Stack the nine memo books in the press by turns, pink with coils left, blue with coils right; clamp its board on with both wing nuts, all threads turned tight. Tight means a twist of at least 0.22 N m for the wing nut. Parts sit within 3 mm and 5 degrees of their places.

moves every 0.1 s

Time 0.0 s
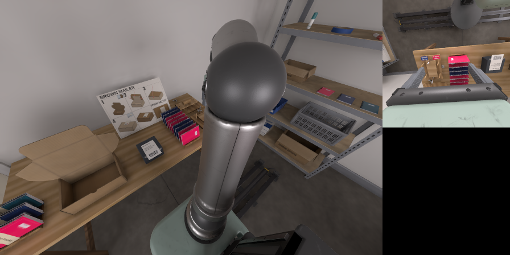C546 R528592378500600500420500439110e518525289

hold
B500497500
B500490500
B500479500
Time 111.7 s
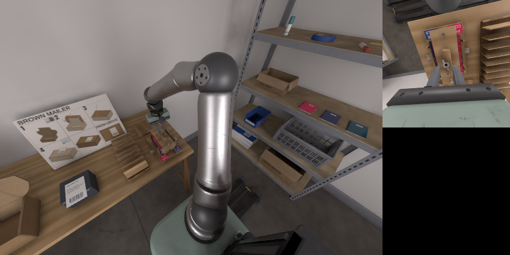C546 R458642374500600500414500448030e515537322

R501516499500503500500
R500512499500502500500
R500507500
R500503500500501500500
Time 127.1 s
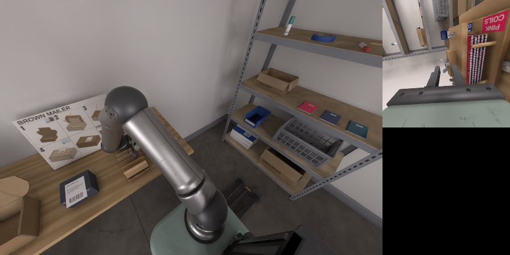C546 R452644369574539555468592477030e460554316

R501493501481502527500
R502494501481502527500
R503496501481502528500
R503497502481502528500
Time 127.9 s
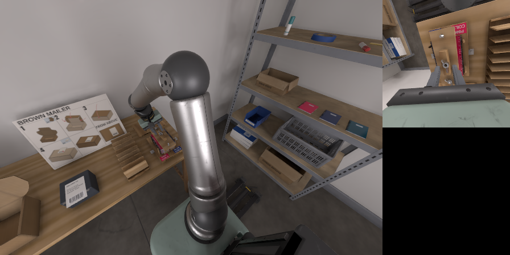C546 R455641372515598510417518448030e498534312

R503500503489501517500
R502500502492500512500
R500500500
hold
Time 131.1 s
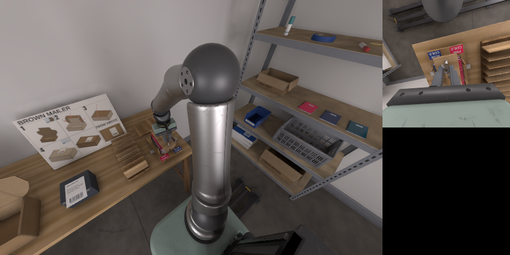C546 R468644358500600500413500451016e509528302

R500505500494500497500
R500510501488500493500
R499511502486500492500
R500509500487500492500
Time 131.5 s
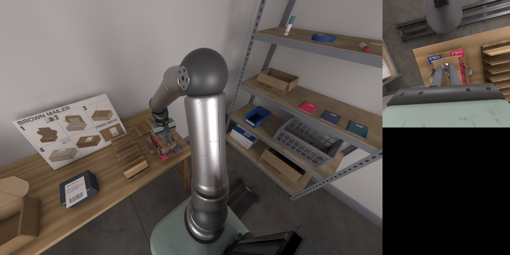C546 R468648359510598483413500451016e507533313

R500507499492500495500
R500506500
R501502498
R502502497501500501500
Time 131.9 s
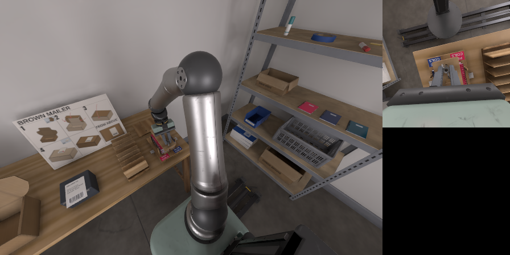C546 R468650358512597479413500451016e505535318

R502502497506500504500
R501502498512500506500
R500503499514500507500
R500502501513500507500
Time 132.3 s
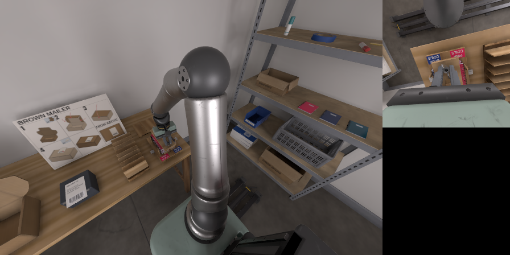C546 R468651358505600493413501451016e507531310

R500501501508500505500
R500500500
hold
hold
R500502500
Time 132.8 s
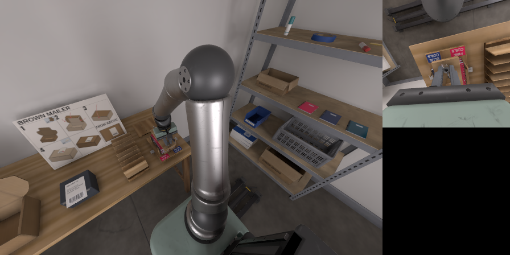C546 R468651358500600500413500451016e508530306

R500504500500500500531
R500503500
hold
hold
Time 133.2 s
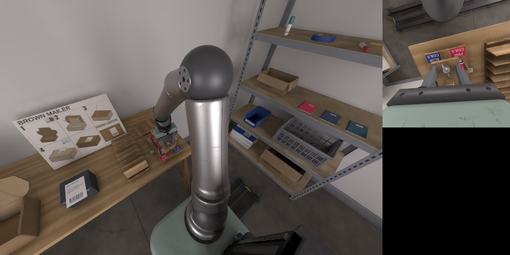C546 R468652358500600500413500451047e508530307

R500499502
R501496510
R503493519
R510495522e508504510
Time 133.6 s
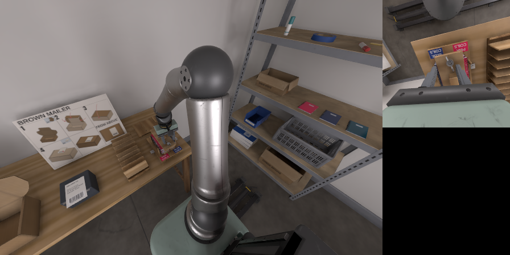C546 R469650363500600500413500451047e508531308

R517498519
R524500504
R525500488
R516500475500500500500
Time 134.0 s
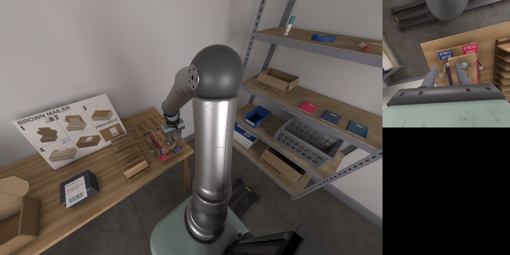C546 R478650364500600500413500451047e512530307

R503500471
R488500479
R477501494
R475501511
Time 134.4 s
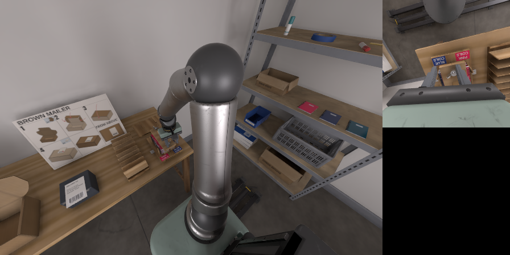C546 R473650357500600500413500451046e510529303

R481500524
R496500529
R513501523
R523500505
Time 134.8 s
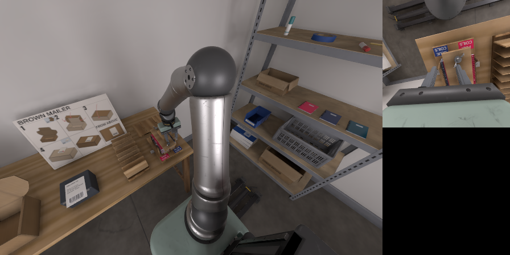C546 R473650367500600499413500451047e510532311

R525500489
R517500476
R504500471
R488500478
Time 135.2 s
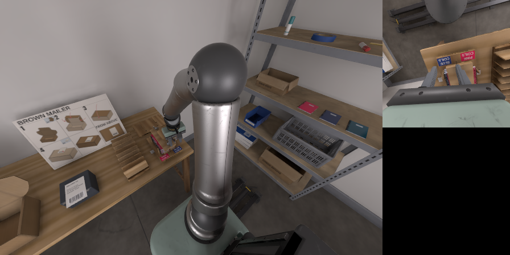C546 R478650357500600500413500452046e512528303

R476500493
R475501511
R481501525
R496500529
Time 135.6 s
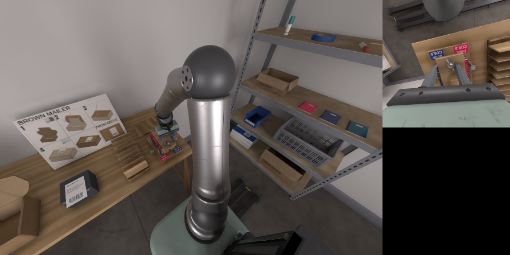C546 R470651363500600499413500451047e509530308

R512500523e508505513
R523500506
R526500490
R517500475
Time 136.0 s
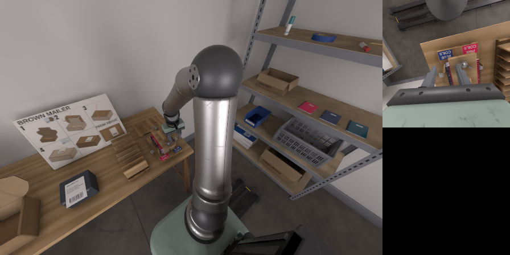C546 R478650363500600500413500451047e512530308

R504501470
R488501478
R477500493
R475500510
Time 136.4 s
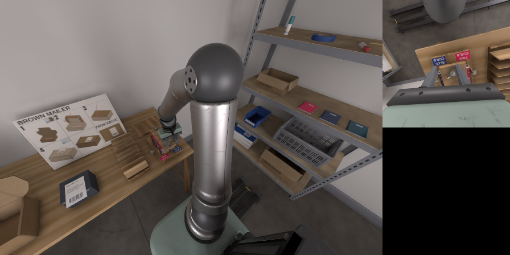C546 R474651356500600500413500451046e510529303

R481500524
R496500529
R511500523
R522500507
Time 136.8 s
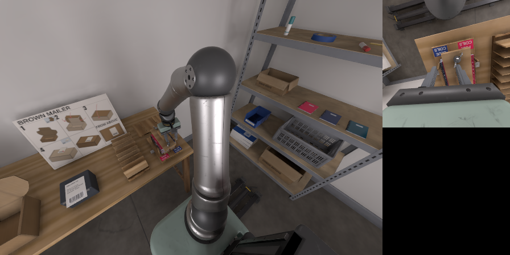C546 R473651366500600499413500451047e510532311

R526501491
R518500476
R505500470
R490500479
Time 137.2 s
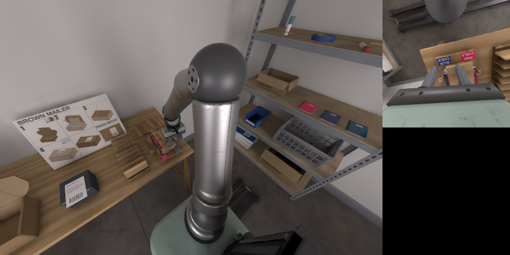C546 R478651357500600500413500452046e512529303

R479500492
R478501503
R485500509
R492500508
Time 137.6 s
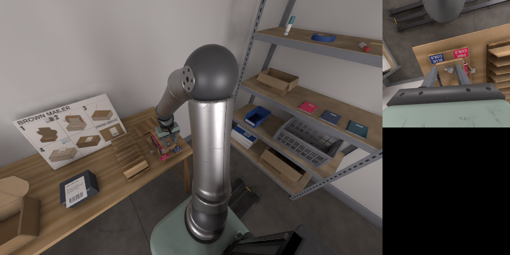C546 R471651359500600499413500451046e509530306

hold
hold
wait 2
R500492501500495500500
R500485500500488500500
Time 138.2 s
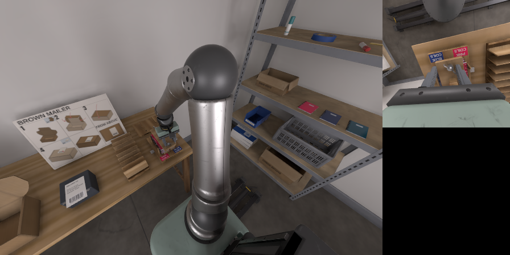C546 R471650359500600499414500448047e510530305

R499489499500478500500e507497495
R499496500500470500500
R499500501500466501500
R498500499500465501500
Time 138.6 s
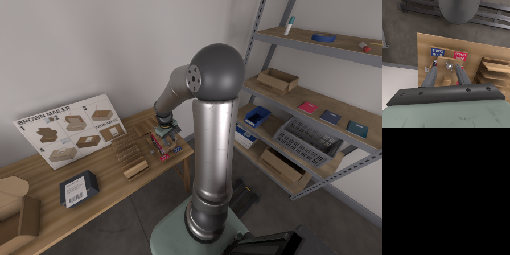C546 R470647359500600500443500418047e512529305

R499500499500465500500
R499500500500464500500
R498500500500464500500
R498500499500465500500
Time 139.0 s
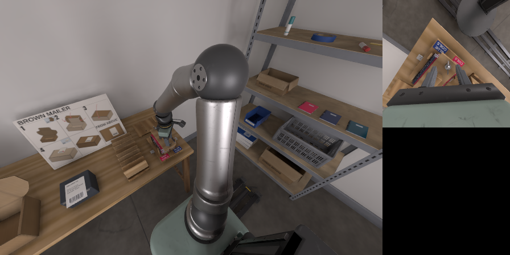C546 R469647359500600500494500400047e514530306

R499500499500465500500
R499500500500464500500
R499500500500464500500e509503506
R499500499500465501500
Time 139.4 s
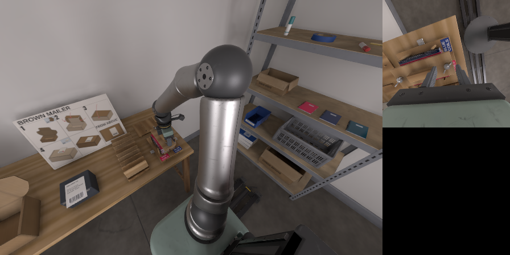C546 R469647358500600500542500409047e517530308

R499500499500465501500
R498500499500465500500
R498501500500466500500
R499500500500467500500
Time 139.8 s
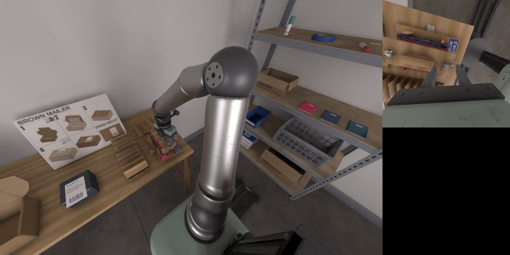C546 R468647358500600499586500449047e520532311

R500500500500473500500
R499502499500481500500
R499509499500490500500
R500514500
